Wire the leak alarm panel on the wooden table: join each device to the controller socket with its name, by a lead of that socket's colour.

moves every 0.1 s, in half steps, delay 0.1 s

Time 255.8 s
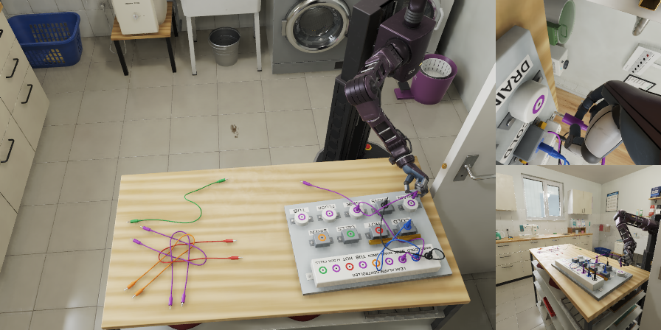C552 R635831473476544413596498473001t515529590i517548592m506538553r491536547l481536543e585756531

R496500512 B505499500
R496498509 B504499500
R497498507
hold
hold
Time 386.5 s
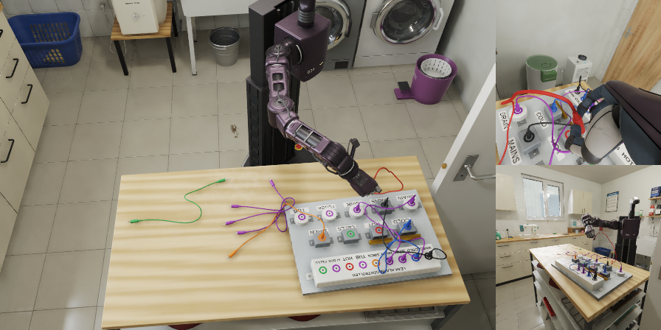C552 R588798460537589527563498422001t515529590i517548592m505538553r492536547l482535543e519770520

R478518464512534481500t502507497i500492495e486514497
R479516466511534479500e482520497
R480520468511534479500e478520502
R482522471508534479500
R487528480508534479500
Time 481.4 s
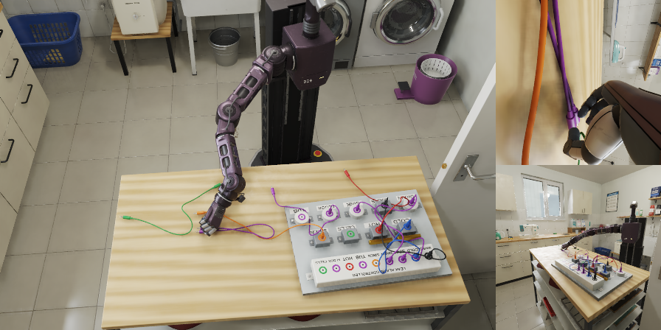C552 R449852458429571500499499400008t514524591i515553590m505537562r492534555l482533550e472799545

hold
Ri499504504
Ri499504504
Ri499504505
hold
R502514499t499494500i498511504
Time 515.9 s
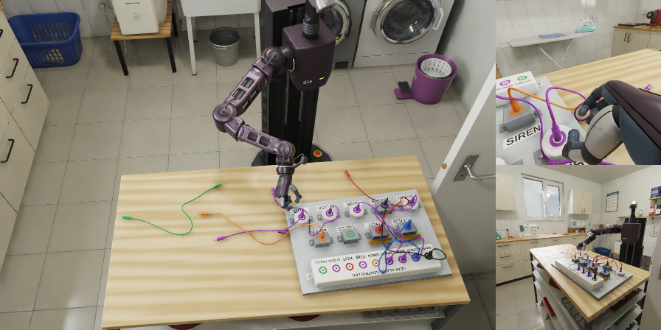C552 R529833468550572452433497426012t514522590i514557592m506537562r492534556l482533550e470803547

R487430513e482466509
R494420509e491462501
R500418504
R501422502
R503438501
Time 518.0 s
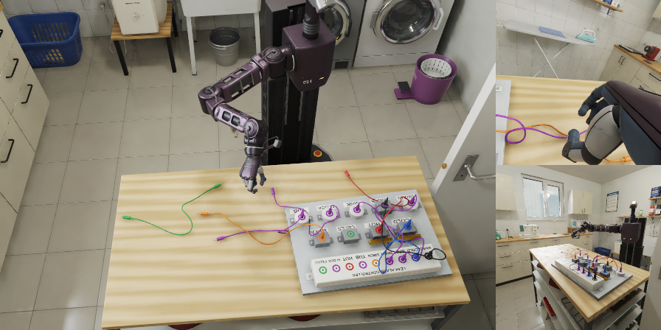C552 R497811471526592469446488416012t514522590i514557592m506537562r492534556l482533550e458789557

R425508499513488537500
R425508499514486538500
R423508500516486537500
R423508500516488537500
R423510500515488536500
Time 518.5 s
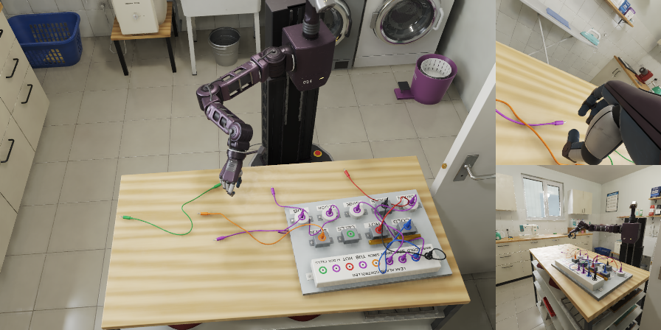C552 R477814471499599484461485409012t514522590i514557592m506537562r492534556l482533550e456789559

R424510502513488537500
R423510500513488537500
R430514501513488537500
R434520500516486537500
R449532501516486537500
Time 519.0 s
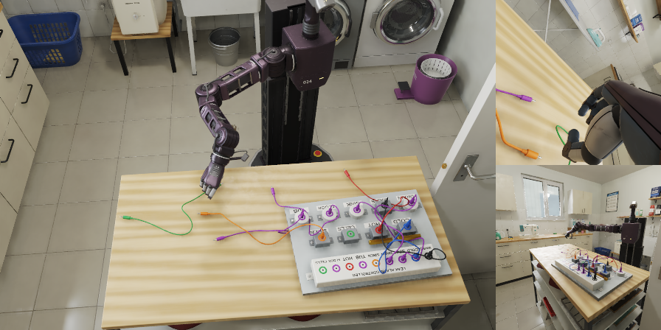C552 R457817471471595494475486404012t514522590i514557591m506537562r492534556l482533550e455789560

R463544501515488536500
R484562501513488537500
R496574500513488537500e508514490
R503580501514488534500
R503578501513488532500
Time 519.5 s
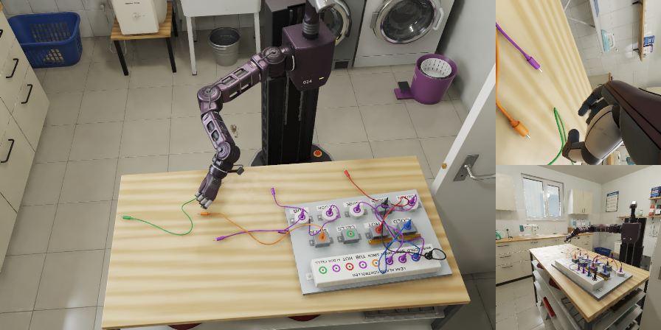C552 R449831471443582501490494401012t514522590i514557591m506537562r492534556l482533550e456792559

R506572501511490526500
R506558501507494519500
R504538502504496510500
R501524502
R501510502501500502500
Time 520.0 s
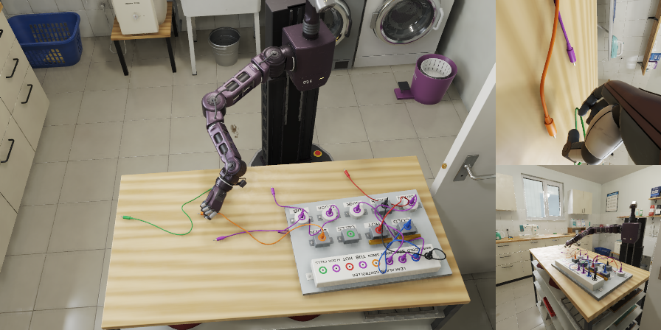C552 R449845471430571502496500400012t514522590i514557591m506537562r492534556l482533550e459796555

hold
R504498502500500500500
hold
R501498502
R499504503t500501500i500498500
R495512508t501505498i501494498m500500499r500500498l500500499
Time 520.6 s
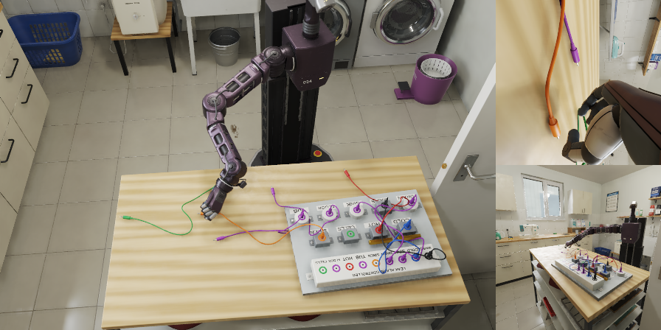C552 R450846471430571502496500400012t514522590i514557591m506537562r492534556l482533550e459797555

R494524509t500502499i500498499m499500500r500500499
R494532509t501506498i501494498m500500499r500500498l500500498
R494532506t500499501i500502501m500500501r500500501l501500501
R498524504
R501514502
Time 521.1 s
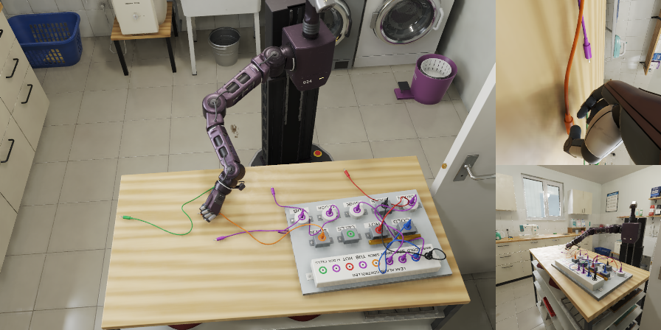C552 R448852472430571502496500400004t515527589i515552590m505537561r492534554l482533549e459799556

hold
hold
R501500502t500499501
Ri499500501
Rt500504501i500496501
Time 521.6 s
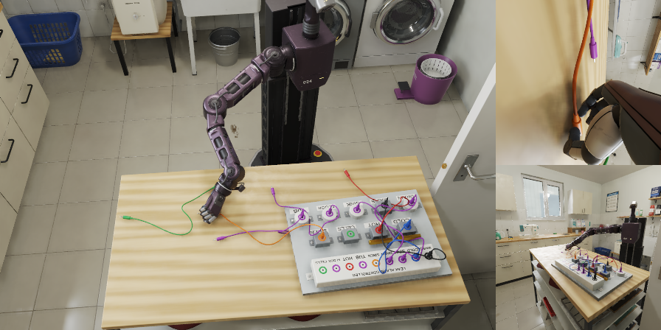C552 R448854472430571502496500400008t514525590i515555591m505537562r492534555l482533550e460800555

R502500503
Ri501495500
Ri501494500
Ri501494500
Rt500499500i500496500
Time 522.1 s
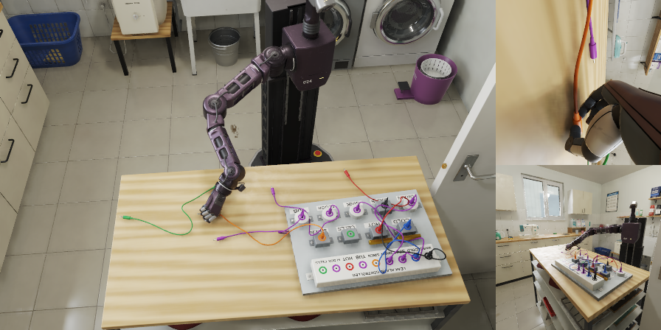C552 R448854473430571502496500400003t514528591i515551592m505537562r492534555l482533550e460799556

Rt501501497i501496497r500500499l500500499
Rt501507495i501493495m500500497r500500497l500500498
Rt501511494i502490493
Rt501510495i502491495l501500498
Rt501511495i502489495m500500497r500500498l501500498
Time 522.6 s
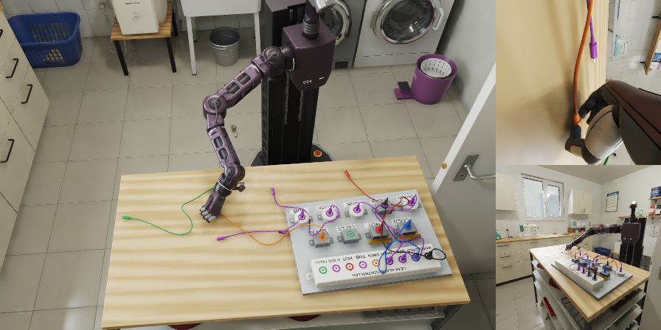C552 R448854473430571502496500400002t514528590i515549591m505537560r492534553l482533548e460800556

Rr500500498
Rm500500497r500500498l500500498
Rm500500497r500500498l500500498
R503494501t502515492i503486491r500500498
R507484500500502500500t502516492i503485491m500500498r500500498l500500498
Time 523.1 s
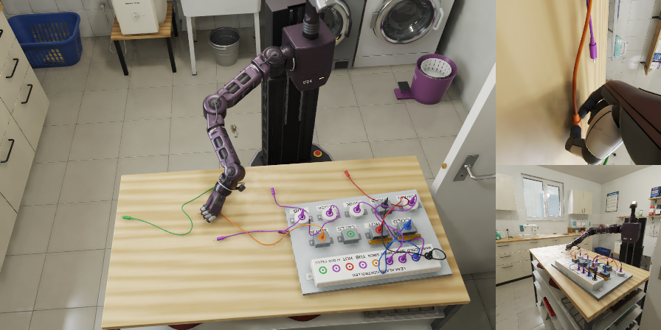C552 R448854473430571502496500400002t514528590i515548591m506537555r492534550l482533545e460800556

R517468497500502496500i503486492m500501498r500501498l500501498
R525450494497502488500t502510495i502490495
R533434492495504480500t502508497i501492496r500501499
R537424491493506474500m500500499r500501499l500501499
R540418489492506467500e497472499
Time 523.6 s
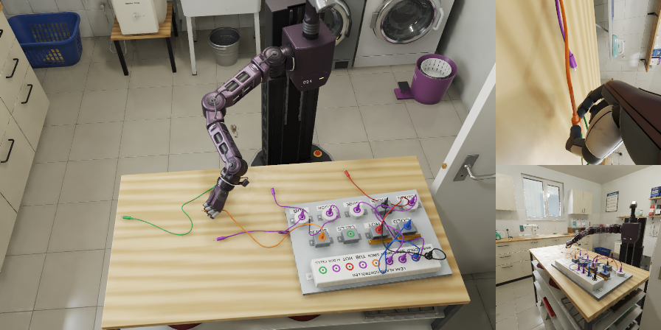C552 R453844471437578502494498400002t514528590i516548592m506538553r492535548l482534543e459797556

R542418488490508464500t502508496e499470498
R542418488489508462500
R542420488490508461500r499501499
R542420488490508461500
R542422488491508463500
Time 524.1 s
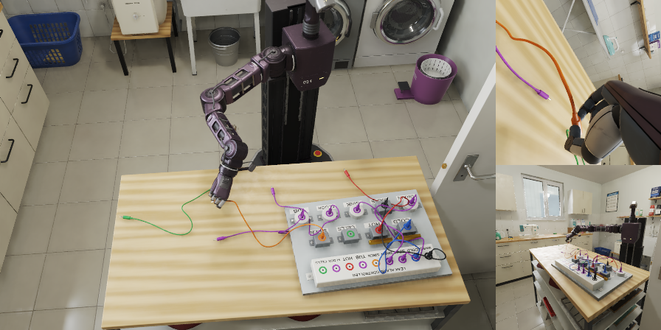C552 R464825467464593498486493401002t515528591i515548592m506538552r491536547l482535543e459790555

R543420490491508463500
R543422490491508463500
R539426490490506464500
R534436491490506469500
R526448493492506475500
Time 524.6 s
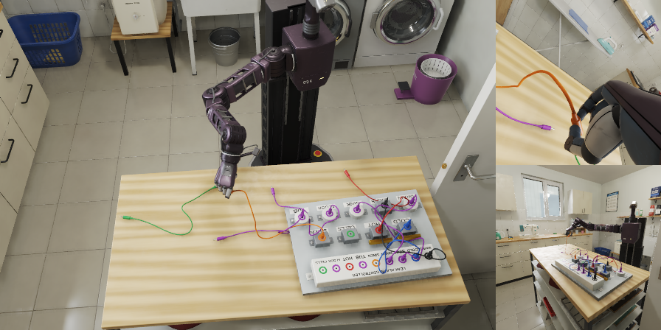C552 R475806464495600492477491403002t515528591i515548592m506538552r491536547l482535543e462786552

R521464496495504484500
R513478499496502490500
hold
hold
hold
